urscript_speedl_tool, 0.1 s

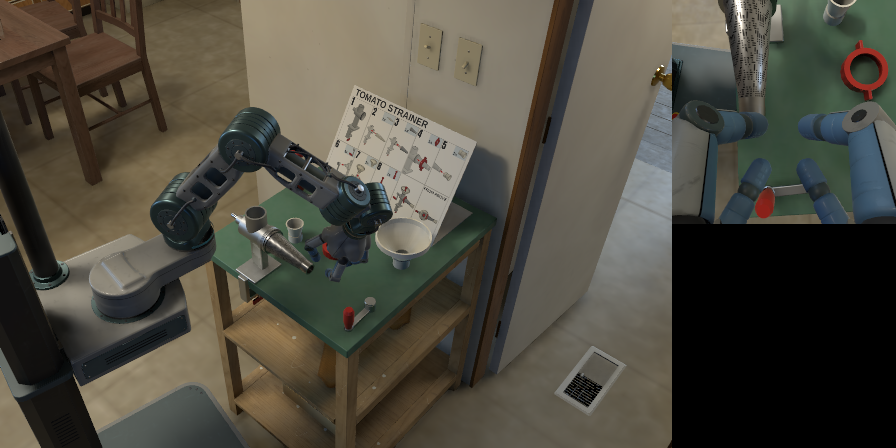R -8 1103 1140, -32 89 32, 95 32 4, 45, tips 0 -33 156, 31 0 155, 0 31 155, -31 0 156. Base. Camera 2031, 0 66 75, 100 0 0

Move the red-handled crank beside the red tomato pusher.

speedl(in_tool([-0.033, 0.142, 0.026, -0.45, -0.37, 0.22]), a=5)
rq_move(171)
set_thumb([0.000, 0.000, 0.000])
set_index([0.000, 0.000, 0.000])
set_middle([0.000, 0.000, 0.000])
set_ring([0.000, 0.000, 0.000])
set_base([0.000, 0.000, 0.00])
